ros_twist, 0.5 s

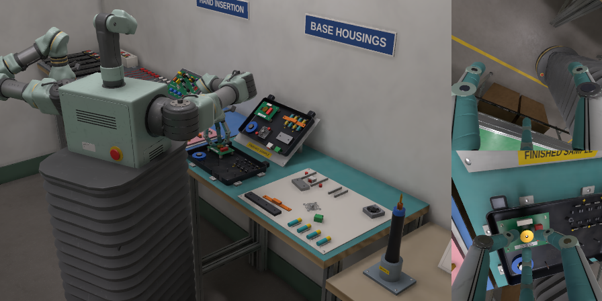R 559 -37 836, 0 -19 -98, -89 -44 9, 30, tips 0 -23 147, 20 12 147, -20 12 147. L 219 422 1041, 0 0 -100, 56 -83 0, 142, tips 0 82 147, 71 -41 147, -71 -41 147. Base. Camera -1076 -988 1711, 78 44 -44, 48 -88 -2

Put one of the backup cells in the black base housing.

right_twist: {linear: {x: -0.011, y: -0.014, z: 0.021}, angular: {x: 0.00, y: -0.02, z: -0.02}}
right_gripper: {position: 0.029}
right_thumb: {thumb_x: 0.000, thumb_y: 0.000, thumb_z: 0.000}
right_index: {index_x: 0.000, index_y: 0.000, index_z: 0.000}
right_middle: {middle_x: 0.000, middle_y: 0.000, middle_z: 0.000}
left_twist: {linear: {x: 0.000, y: 0.000, z: 0.000}, angular: {x: 0.00, y: 0.00, z: 0.00}}
left_gripper: {position: 0.142}
left_thumb: {thumb_x: 0.000, thumb_y: 0.000, thumb_z: 0.000}
left_index: {index_x: 0.000, index_y: 0.000, index_z: 0.000}
left_middle: {middle_x: 0.000, middle_y: 0.000, middle_z: 0.000}
cmd_vel: {linear: {x: 0.000, y: 0.000}, angular: {z: 0.000}}
